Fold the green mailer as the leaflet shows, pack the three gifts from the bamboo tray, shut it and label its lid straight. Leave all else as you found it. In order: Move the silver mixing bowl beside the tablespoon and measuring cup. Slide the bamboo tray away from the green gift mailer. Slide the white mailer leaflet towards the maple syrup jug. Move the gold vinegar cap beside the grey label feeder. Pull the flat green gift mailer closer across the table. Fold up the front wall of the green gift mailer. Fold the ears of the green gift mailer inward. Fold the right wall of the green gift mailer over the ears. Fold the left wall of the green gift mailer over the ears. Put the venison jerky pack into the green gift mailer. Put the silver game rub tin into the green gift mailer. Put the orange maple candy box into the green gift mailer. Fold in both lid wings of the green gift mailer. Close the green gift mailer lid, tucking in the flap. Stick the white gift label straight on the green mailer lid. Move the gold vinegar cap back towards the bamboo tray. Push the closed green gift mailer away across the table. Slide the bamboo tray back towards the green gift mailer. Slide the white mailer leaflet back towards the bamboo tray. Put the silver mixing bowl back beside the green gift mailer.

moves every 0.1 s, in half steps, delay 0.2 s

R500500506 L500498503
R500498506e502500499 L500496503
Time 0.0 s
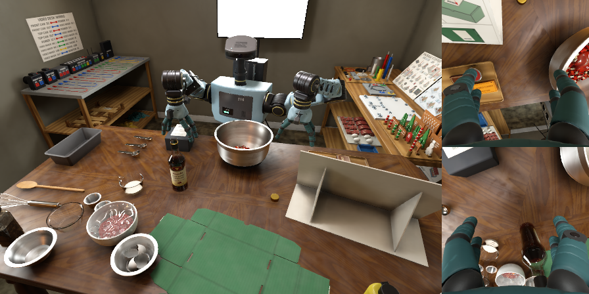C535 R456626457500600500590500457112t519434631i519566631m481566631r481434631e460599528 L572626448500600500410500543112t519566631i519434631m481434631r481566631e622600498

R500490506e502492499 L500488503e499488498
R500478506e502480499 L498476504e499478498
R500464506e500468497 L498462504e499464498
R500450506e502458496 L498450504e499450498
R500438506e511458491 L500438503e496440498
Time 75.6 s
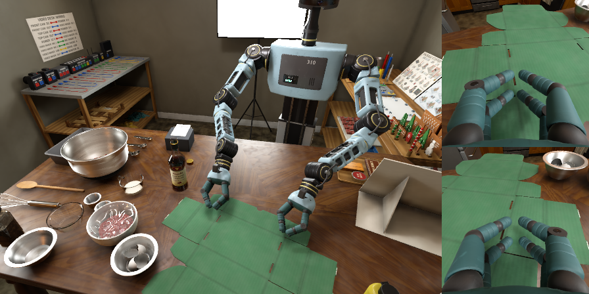C535 R490664393475555420405501531008t519488630i519511630m481513630r481489630e504615514 L549663366446555437423497563005t518512630i519491629m481491629r481509629e641612446

R501514502 Lt500501500
hold
Rr500498500
Lm500499500
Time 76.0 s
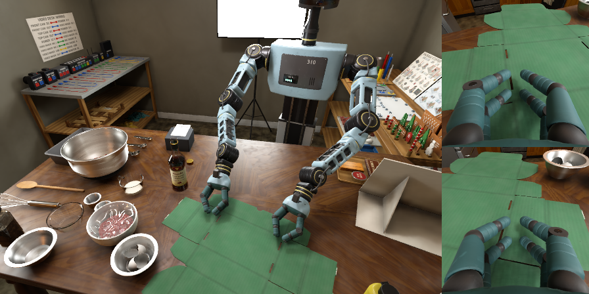C535 R490666392473554420405500532013t519485631i519515631m481515631r481486631e510615509 L547666365447554435423499563013t518515631i519485631m481486631r481515631e632613448

hold
Rm500501500r500497501
R500510503 L503512500
R501514504 L504516502
R505514509502498499500 L509516511502498499500
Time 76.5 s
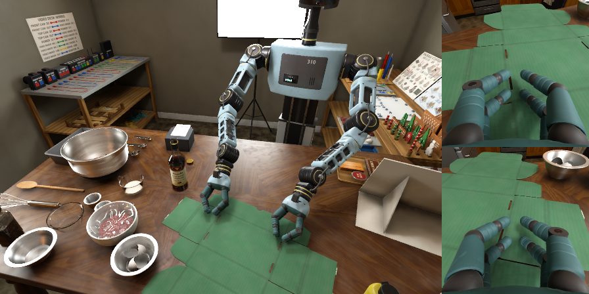C535 R490666391473554420405499532014t519485631i519515631m481515631r481486631e511615509 L546666365447554435423500563013t518515631i519485631m481485631r481514631e632613448

R509514516r500496501 L514516520502496499500r500501501e521512503
R513514525502496499500 L520516533502494499500m500500501r500502501e541520505
R517514533502494499500 L528516542502492499500
R521514537503492500500m500501501 L533516551502492499500
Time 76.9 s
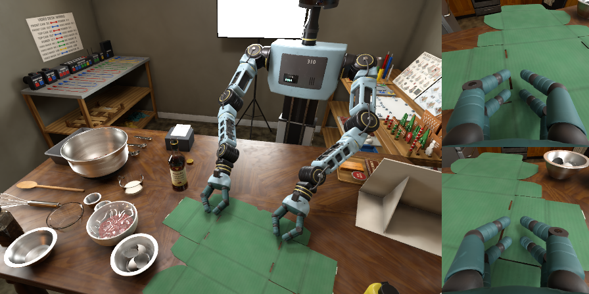C535 R491666392473553420405500531014t519485631i519515631m481515631r481486630e510615509 L547666367447554434422500563013t518515631i519485631m481485631r481514631e632613448

R524514540503492500500r500496502 L534516555503492500500
R526514543504492499500 L536516561504492499500
R527514548503492497500r500495502 L537516563504490499500r500502501
R528514549503490497500 L540516566504490499500
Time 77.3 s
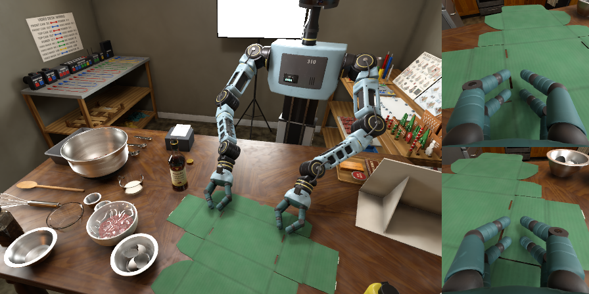C535 R494666397476553419404499528014t519485631i519515631m481515631r481486631e506618515 L551666374450553432420500560013t518515631i519485631m481485631r481514631e641617450

R528514549502490499500e472512547 L541516567503490500500r500503500e551538536
R530514548503490500500 L540516569503490500500e548538538
R530514548503490500500 L538516567502490499500e543540545
R531514547504490499500m500502500r500494502 L538516564503488497500m500498501e537540547
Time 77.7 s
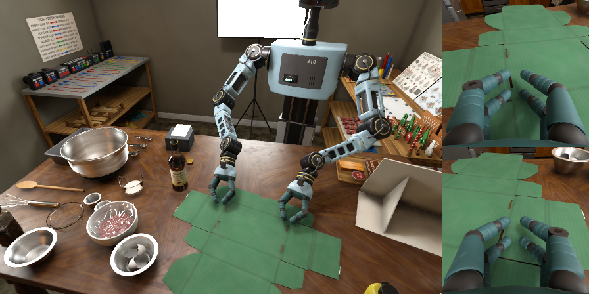C535 R498666404480553418403499523014t519485631i519515631m481515631r481486631e502621523 L557666384453553430417500556014t518515631i519485631m481486631r481515631e650622453

R530514545504490499500 L537516563504488499500r500501501e533536545
R528514542504490499500 L535516560504490499500e532530541
R525514539 L532516554504492499500e528526539
R522514536503492500500 L529516546504492499500e522526539
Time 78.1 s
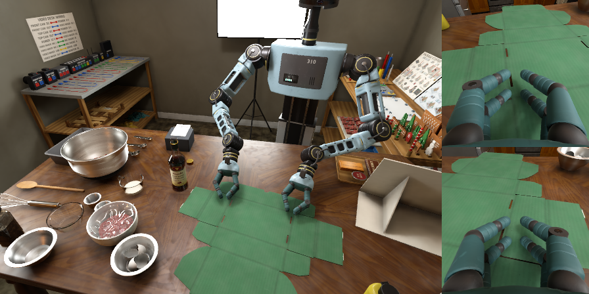C535 R502666411484553417402499519014t519485631i519515631m481516631r481486631e498622529 L562666393456553427414500551014t518515631i519485631m481486631r481516631e656628460

R520514530r500494502 L525516539e517524538
Rm500500501r500493502 L519516529r500500501
Lm500497500r500499500
Rm500499500
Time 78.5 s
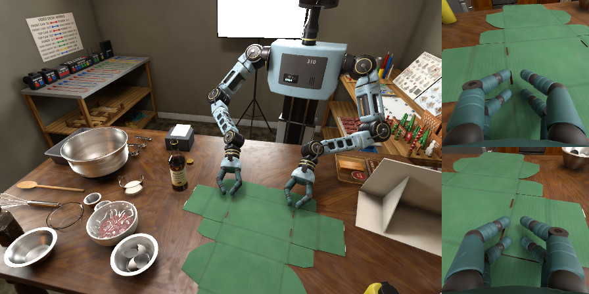C535 R505666415487553416401499515014t519485631i519515631m481516631r481486631e496622534 L566666400459553426413500549014t518515631i519485631m481486631r481517632e660631465

hold
L504514505503498497500m500497501r500498499
Rm500499500
hold
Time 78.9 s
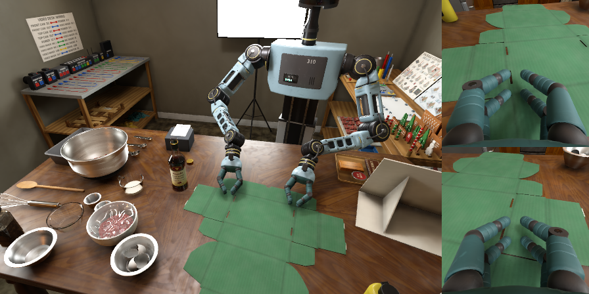C535 R506666416487553416401499515014t519485631i519515631m481516631r481485631e496622535 L566666401459553426412499548014t518515631i519485631m481485630r481516632e661633467

L507514505
R504514507 L508514506
R507514520m500498500 L511516517r500498499
R512516537503502500500 L514516530503502500500m500497502
R518516555 L519516547504504499500
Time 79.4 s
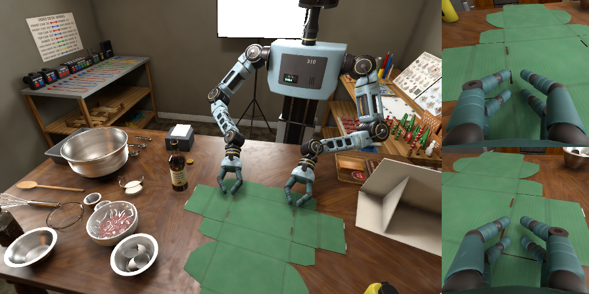C535 R506666416487553416401499515014t519485631i519515631m481516631r481485631e496622535 L566666401460553426412500548014t518515631i519485631m481485631r481516631e660633467

R524516569503504500500m500499499r500494501 L521516559504506499500
R526516580503506500500r500495501 L524516569504506499500
R527516587503506500500e494510568 L526516575504506499500r500500501e539514546
R528516592503508500500r500496501e494506570 L527516579503506500500
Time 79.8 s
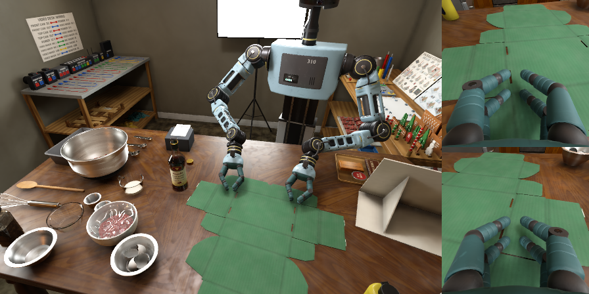C535 R508666422487553416401500516014t519485631i519515631m481514631r481483631e495624541 L568666406458553426413500549014t518515631i519485631m481484631r481514631e664633469

R529516593m500501500r500497501e495504572 L527516579504506499500m500500501r500501500
R530514592504506502500r500498501e505508571 L528516576504506499500m500501500
R529514588506506500500m500501501r500499501e512512571 L526514572504506499500r500502500
R525514576506506500500m500501501 L523514564r500502501
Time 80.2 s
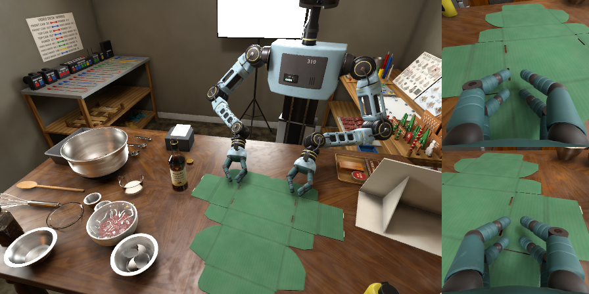C535 R512666435484553416402500519014t519485631i519515631m481514630r481482631e494625551 L572666417456553428415500552014t518515631i519485631m481482632r481514631e670635476

R520514564504506502500m500501501r500500501 L521514556504504499500m500503498
R515514545m500502501r500501500 L514514541m500504498r500503502
Rr500501500
Rr500501500 Lm500505498
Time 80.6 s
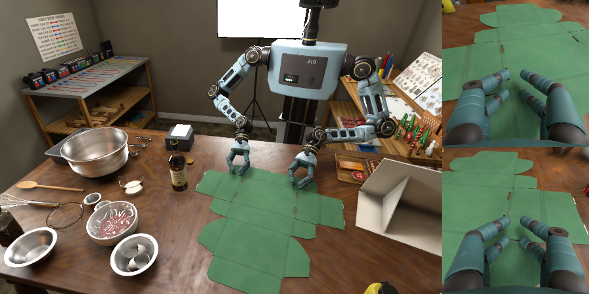C535 R516666447481553417402500522014t519485631i519515631m481514631r481483632e495626561 L575666427453553429416500555014t518515631i519485631m481482632r481514630e675634480

Rr500502500 Lm500506498
Rm500502501 Lr500504502
Rr500502499 Lm500507498
Lm500508497 B499499500
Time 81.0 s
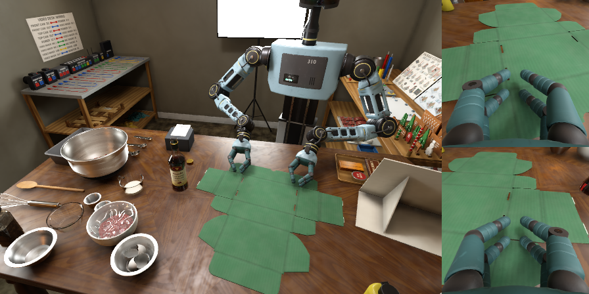C535 R517666449480553417403500523014t519485631i519515631m481515631r481483632e496626563 L576666429453553430417499556014t518515631i519485631m481482632r481514630e677634481

Rr500502499 B494494504
Rr500503499 Lm500509497r500505502 B484483512
Rm500502500 Lm500509497 B474472520
Lm500509497 B466463526
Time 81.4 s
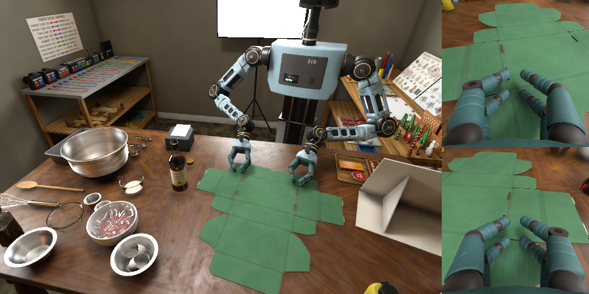C535 R517666450481553417403499523014t519485631i519515631m481515631r481484631e495626564 L576666430453553430417499555014t518515631i519485631m481482632r481514630e676634482

Rr500503499 L496514514m500510497r500505503 B462459528
Lm500509497 B462459528
Rm500501501 B467464525
B475473519
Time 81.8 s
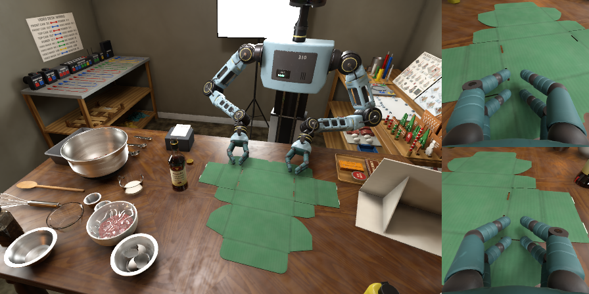C535 R516666465487553416401500515014t519485631i519515631m481515631r481486631e487626575 L577666450459554427413499549014t518515631i519485631m481485631r481515631e674634505

R502514499 Lr500505502 B485485511
Lm500503499 B492492506
Lm500496501r500506502 B488490509
Lm500494502 B477481516
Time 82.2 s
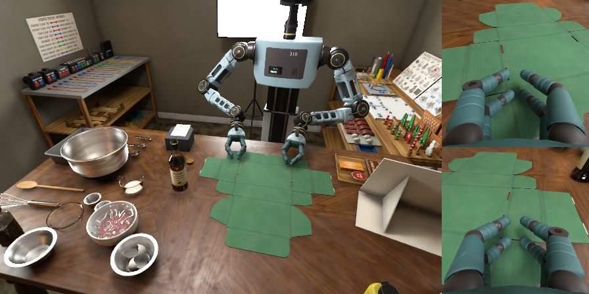C535 R515666474491553415401500510014t519485631i519515631m481515631r481485631e480626583 L576666461463553424410499544014t518515631i519485631m481491629r481514631e670634524

Rr500499500 L499514511502500496500r500504501 B466471524
Rm500499501 L500514521m500496501 B460465528
Rm500499501r500498501 Lm500496501 B458463529
Rm500499500 B462467527
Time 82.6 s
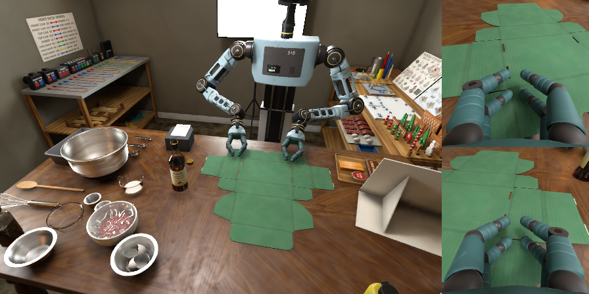C535 R516666481495553415400499505014t519485631i519515631m481516631r481487630e476626589 L578666472466553422408498539014t518515631i519485631m481488630r481515632e668634538

Lm500497501 B471474521
Rr500498501 Lm500497501 B483485513
hold
Lm500498501
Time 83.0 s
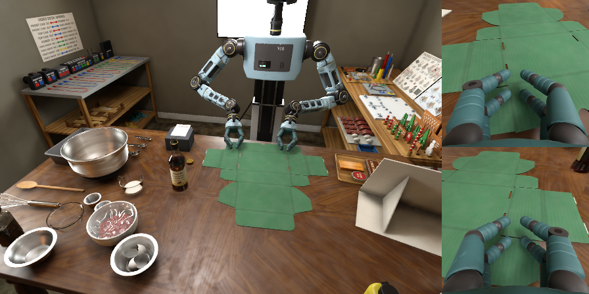C535 R515666496502553415400500498014t519485631i519515631m481515632r481486631e467626599 L577666491472553420405499532014t518515631i519485631m481485631r481515631e663635563

Lr500504501
Rr500496502 Lm500497502
Rm500497499r500494503
Lr500501500
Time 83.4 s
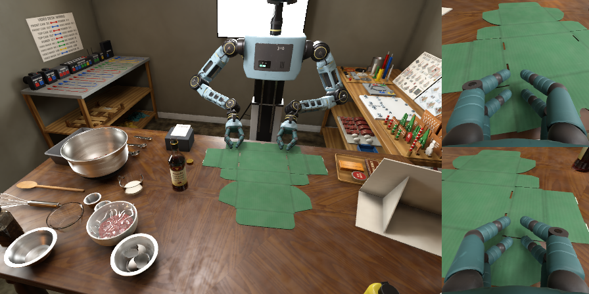C535 R515667496502553416400499497014t519485631i519515631m481517632r481488629e466626600 L578666491472554420405499532014t518515631i519485631m481486630r481518632e662634566

R499514496r500493503 Lm500496502
Rm500497499 Lr500499500
Rm500496499r500492504 Lm500495502
Rr500491504
Rm500496498 Lr500498500
Rr500490504 Lm500495502r500498500
Rm500496498 Lr500497500
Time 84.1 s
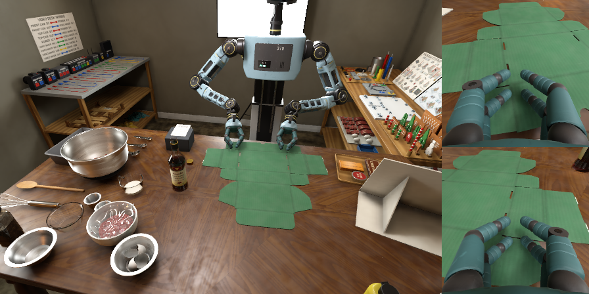C535 R515666496502553415400500497014t519485631i519515631m481516631r481488630e466626600 L578666491473554420405499532014t518515631i519485631m481486631r481517632e662634566

Rr500489504 Lm500494502
R501490492 L502490490
R497464484503500500500r500488504 L503462479r500497499
R486446462510502499500m500496499 L511444454509498498500r500497499
R467446433523504499500m500501501r500499500 L527446420522494495500m500500499r500499499e495478431
R448458410536506499500m500502501r500506498 L542462394535492492500m500503499e485470408
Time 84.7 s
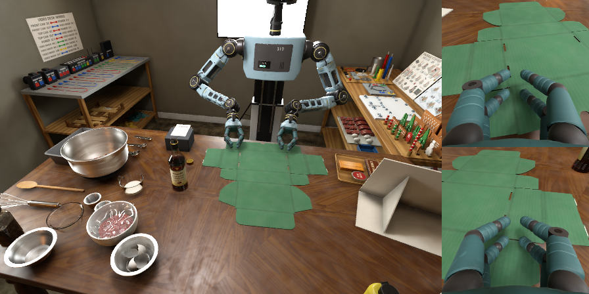C535 R515664494502554416400500497014t519485631i519515631m481513630r481479633e465626599 L578664489473555421405500532014t518515631i519485631m481482632r481515631e662634565

R434472391547506500500r500507497 L552476370545490488500m500504499r500501500e474462394
R428478377551508499500r500506498 L556484359549490487500m500503499e463458390
R427482373554508499500m500501500 L558486355551488489500
R428482375554508496500 L559486356551488489500
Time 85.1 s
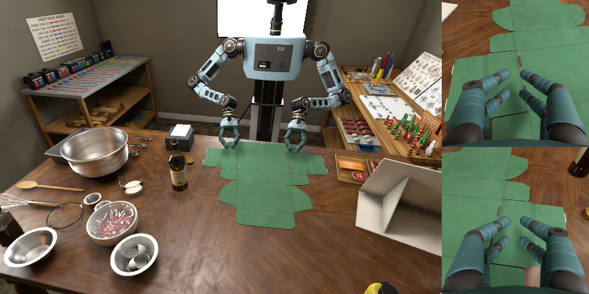C535 R507659481499569427400500501014t519485631i519515631m481514631r481483632e465622587 L584659473480569430404499527014t518515631i519485631m481484632r481515631e660631554

R428482377554508496500 L559484356551488489500
R439494390549506496500 L554494368546490490500
R453518414536504499500 L541514390538492492500
R472538442523502499500 L527534423525496495500
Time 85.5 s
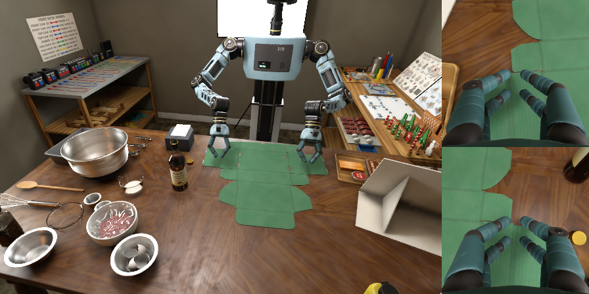C535 R495658461497587450400500505014t519485631i519515631m481515631r481485631e472615565 L593658450489586450402499521014t518515631i519485631m481485631r481515631e652624537

R486548470 L514548454
R493548488 L508550478
R496542498500502503500 L504544492500498497500
R498532501 L502534499
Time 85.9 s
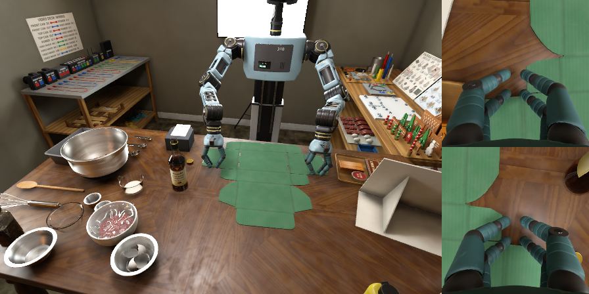C535 R490663451498593462400501506014t519485631i519515631m481515631r481485631e485607550 L598663438491593463402498518014t518515631i519485631m481485631r481515631e640616526

L501522502
hold
hold
hold
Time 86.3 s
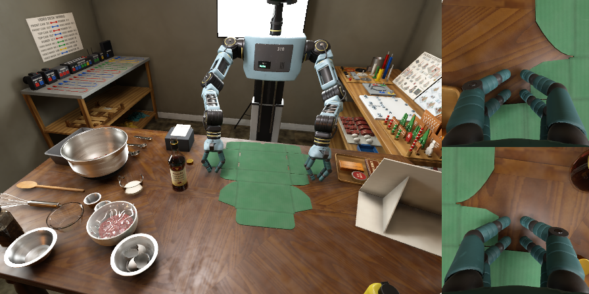C535 R490668451497593462400500507014t519485631i519515631m481515631r481485631e488607548 L598668437493593464402499518014t518515631i519485631m481485631r481515631e637616525

R501500504
hold
R500504506 L500502503
R495514510502502499500 L500506503
R493518511 L500508503
R493518511
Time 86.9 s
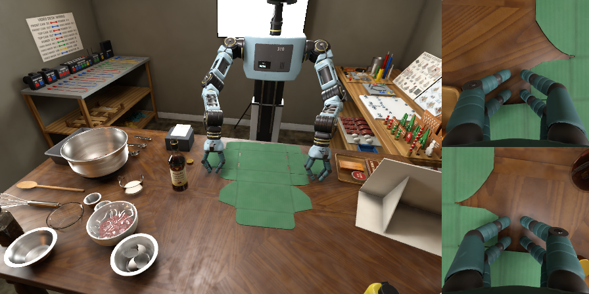C535 R490668451497592462400499507014t519485631i519515631m481515631r481485631e488607548 L598668437493593463402499518014t518515631i519485631m481485631r481515631e637616525

Lm500499501
Rm500501501 L500508503
hold
Rm500502501
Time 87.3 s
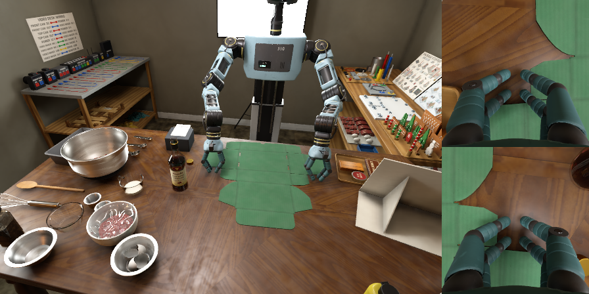C535 R490668451498592462400501508014t519485631i519515631m481514630r481485631e488607548 L598668437493593463402499518014t518515631i519485631m481485631r481515631e637616525

Lr500500501
R495514510r500500501 L500506506
R496508514m500503502 L501502510
R498504525 L503500519
R501502541e459522535 L504500533500502500500
R505504556500502500500m500504502r500499501e448526547 L506500545m500498501r500501500e539518522
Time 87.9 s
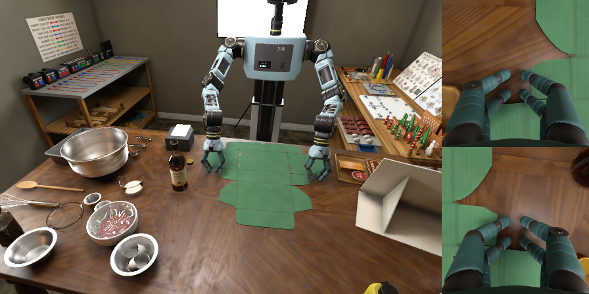C535 R490668452497593462400500508014t519485631i519515631m481514630r481485631e488608548 L598668437493593463402499518014t518515631i519485631m481485631r481514631e637616525

R509504566 L508502553500504500500
R511504575500504500500 L509502558r500502500
R512504579 L509502560501504502500r500501500
R513506581502504499500 L509502563501504502500
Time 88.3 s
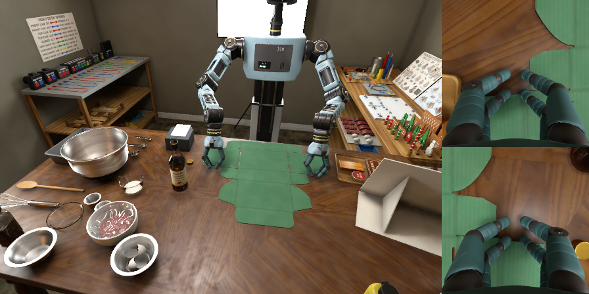C535 R490668459497592462400500509014t519485631i519515631m481515632r481485631e480611555 L599668443492593463402500519014t518515631i519485631m481485631r481515631e643619529

R513506583502504499500m500502500 L510502565501504502500
R511506585502504499500 L510502568500504500500
R511506585502504499500 L510502568500504500500
R513504583502504499500m500501500 L510502565502504499500
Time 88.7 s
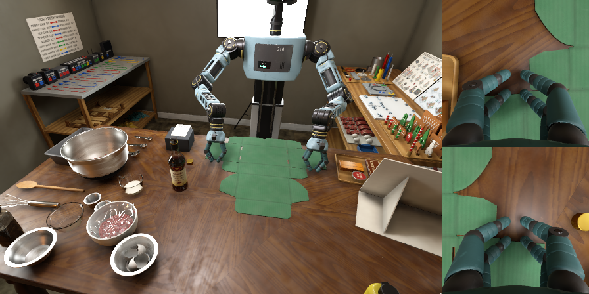C535 R492668471496592462401500511014t519485631i519515631m481516632r481485632e473615564 L600668452491593463402499521014t518515631i519485631m481484632r481516631e649622534

R512504579502504499500 L510502562503504500500m500499500
R511504572502504499500r500499500 L509502558501504502500m500499500
R510504565m500499500 L508502550501504502500m500500499e533500524
R508504553503502500500 L506502542m500500501
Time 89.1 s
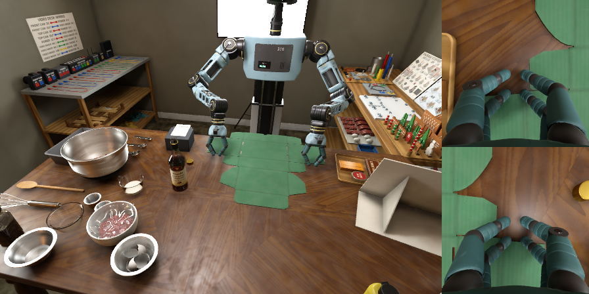C535 R494668483495592462401500513014t519485631i519515631m481516631r481485631e467617573 L601668462491593463403499523014t518515631i519485631m481484631r481515631e656624539

R507504536503502500500r500499500 Lm500500501r500499500
R503500519 L503496513
R500490503 L500484500
R499468498e494486492 L500462497m500499500
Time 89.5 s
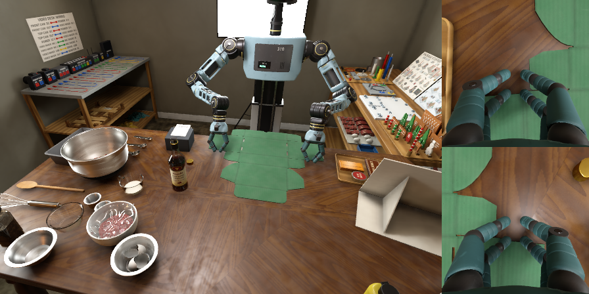C535 R495668490495592462401500514014t519485631i519515631m481515631r481485631e464617579 L602668468490592463403499525014t518515631i519485631m481485631r481515631e660624543

R500436506e486476493 L501430504500500500500m500500499
R506416526497494500500e474470506 L503414526497506500500
R518418553494480500500r500501500e463468531 L505418556494520502500
R529430575492466499500e456466553 L504430580491534502500
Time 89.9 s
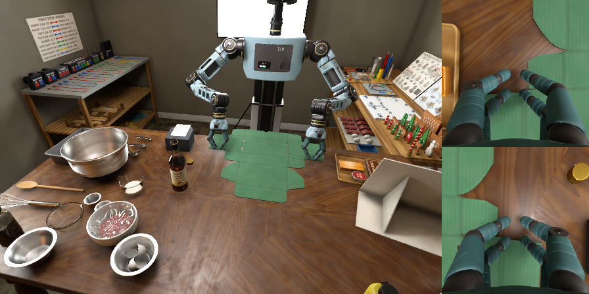C535 R495663490495593463401500515014t519485631i519515631m481516631r481484631e463616579 L602662467490593464403499525014t518515631i519485631m481485631r481515631e661623542

R535440588490456501500e452460567 L503440594490544503500
R534454581490458501500e458460562 L501452588490542503500r500501500
R525470557 L500470562494530502500
R514486530497484500500
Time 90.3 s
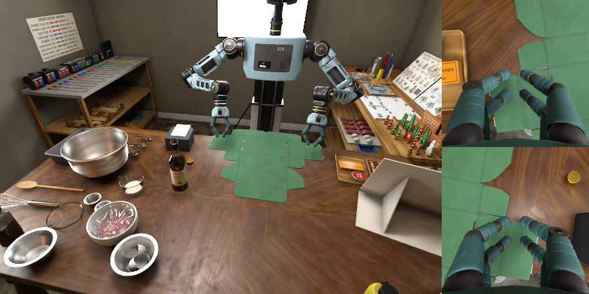C535 R499652500501591458400500498014t519485631i519515631m481516631r481485631e457610585 L602651478482591461408499540014t518515631i519485631m481485631r481515631e669620546

hold
hold
hold
R501498504
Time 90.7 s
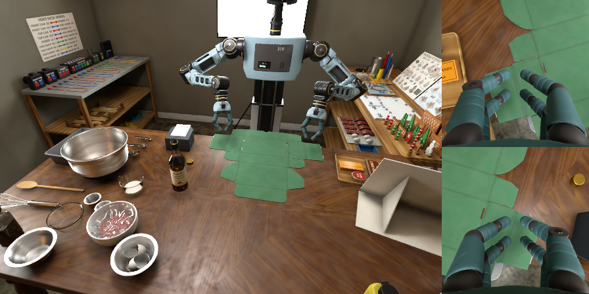C535 R501650505505590456401500489014t519485631i519515631m481516631r481485631e453607591 L602648484478590462413500549014t518515631i519485631m481485631r481515631e674617549

hold
hold
L501500502
hold
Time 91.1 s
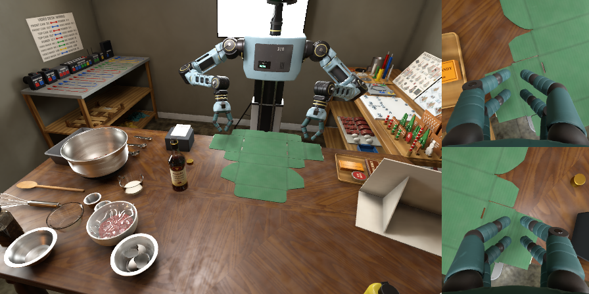C535 R501649505505590456401500489014t519485631i519515631m481516631r481485631e453607591 L602648484478590462413499549014t518515631i519485631m481485631r481515631e674617549

hold
L503498503
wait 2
L501500502
R500498503498496501500t500495500i500504500m500504500r500495500 L500500500501500502500t500505500i500495500m500495500r500505500
R503500510482480515500t500492500i500508500m500508500r500492500 L504500489510508518500t500511500i500489500m500489500r500511500
R508500519462458529500r500492500 L505500475521518537500r500510500
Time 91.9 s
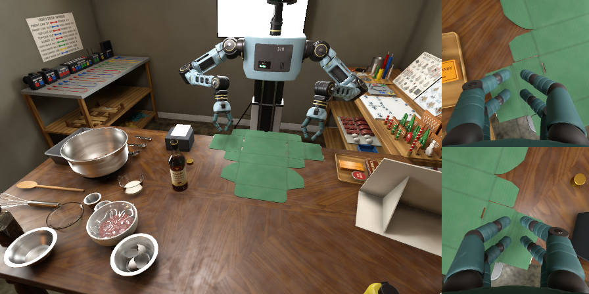C535 R501649505505590456401500489014t519485631i519515631m481516631r481485631e453607591 L603648484478590462413499549014t518515631i519485631m481485631r481515631e675617549

R514500530445442544500 L509500461528526555500
R518500534436432551500 L511498454533528564500
R520500536433428554500 L511496451534528568500
R521500534431424555500 L510496447535528570500
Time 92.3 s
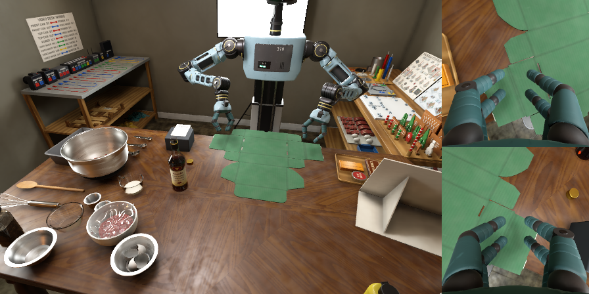C535 R501650507503583444404486474028t519478631i519522631m481523631r481478631e451604596 L603649481463589472418483554034t518525631i519475631m481475631r481525631e676616550

R520500533431424555500 L506500445534528571500
R520502536431424555500 L502506449532528569500
R522504539433422554500 L487522456525524557500
R531508547434424555500 L472540464519518541500
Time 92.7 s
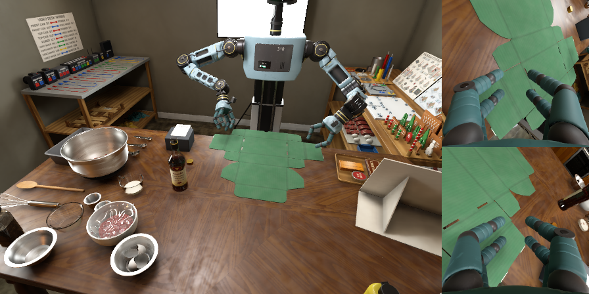C535 R504649511507559420428447454030t519477631i519523631m481523631r481477631e448597607 L604648474432573496439446558035t518526631i519474631m481474631r481526631e671619546

R553520566442430549500 L472540476511510525500
R578530586450440543500 L480526488
R598538601459450535500
R610540609465460527500 L498504501500500500500
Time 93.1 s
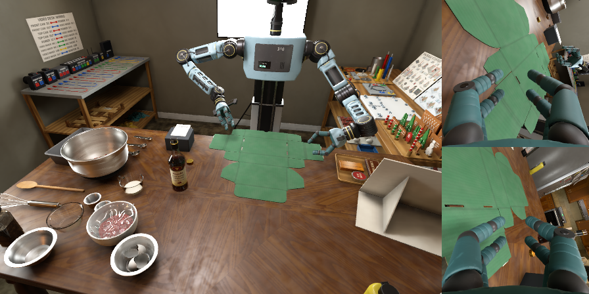C535 R508649516527534410466416458030t519477631i519523631m481524631r481477631e447592613 L601652468415551512463426556036t518526631i519474631m481474631r481526631e658620537

R615540612470466523500
R617540611471468522500e528564521
R616540609471470522500
R613542606473470520500
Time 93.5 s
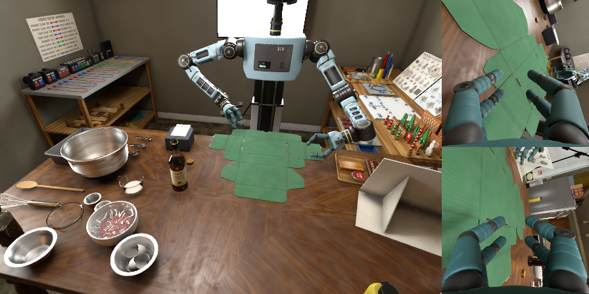C535 R526655534545521413492404472030t519477631i519523631m481524631r481477631e450601618 L600654467414550513465425556036t518526631i519474631m481474631r481526631e656620536

R595560588477476517500
R571578563483482511500
R549580521490488506500
R537566482
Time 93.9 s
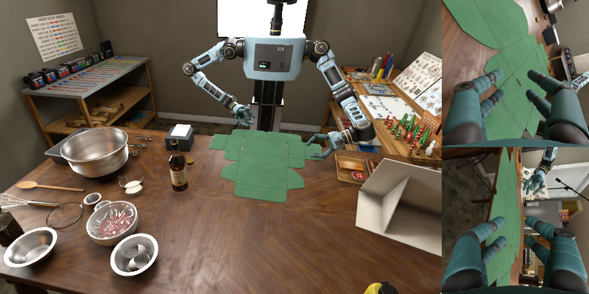C535 R541661548555516418505401484030t519477631i519523631m481524631r481477631e455609620 L600654467414550513465425556036t518526631i519474631m481474631r481526631e656620536

R533542452
R533522433
R533508425
R533502425
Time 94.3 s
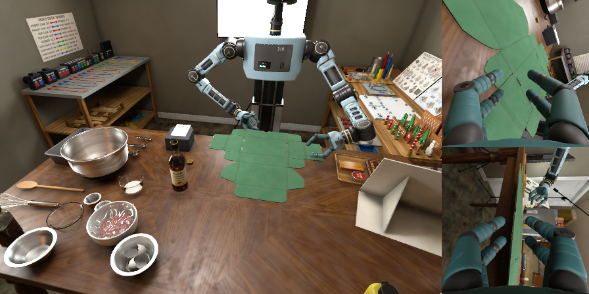C535 R548672548558513420508401490030t519477631i519523631m481524631r481477631e461619619 L600654467414550513465425556036t518526631i519474631m481474631r481526631e656620536

R525500443 L500498503
hold
hold
R500498497
